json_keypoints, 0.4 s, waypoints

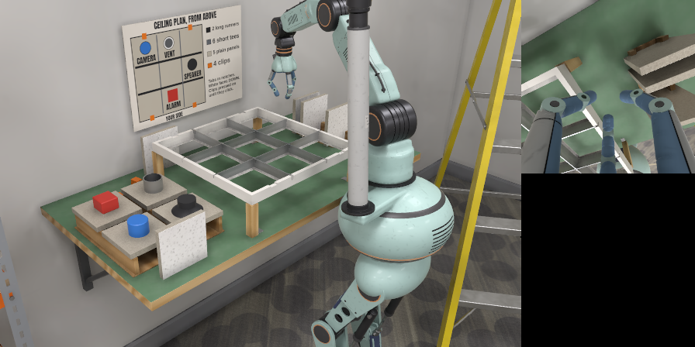R 559 -178 196, -2 -2 -100, -81 -58 3, 40, tips 0 -28 147, 24 14 147, -24 14 147. Base. Camera -790 1264 891, 63 -62 -47, -70 -72 0
{"arm": {"points": [561.3, -174.9, 316.0, 583.0, -160.4, 195.1, 534.3, -195.1, 197.0], "thumb": [0.0, -27.8, 146.7], "index": [24.3, 14.0, 146.6], "middle": [-24.1, 14.1, 146.9]}, "base": [0.0, 0.0, 0.000]}

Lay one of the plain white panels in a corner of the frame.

{"arm": {"points": [559.8, -275.3, 317.0, 589.2, -270.3, 196.9, 530.0, -281.5, 197.1], "thumb": [0.0, -28.2, 146.4], "index": [24.0, 13.2, 146.4], "middle": [-24.7, 13.6, 146.8]}, "base": [0.0, -0.1, 0.000]}
